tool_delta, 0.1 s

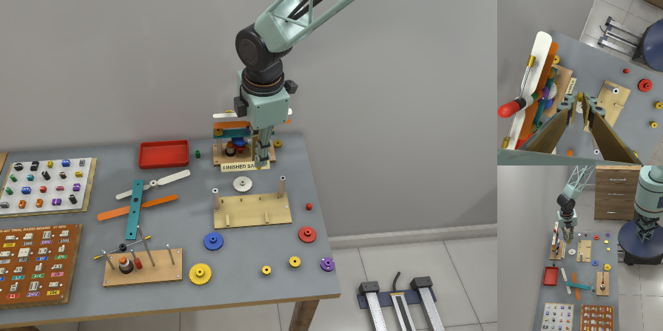R 32 789 674, 0 100 0, 33 0 -94, 12. Base. Camera 879, 0 78 63, 100 -1 0

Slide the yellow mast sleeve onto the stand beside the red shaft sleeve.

R462520472500500504488 B500500500
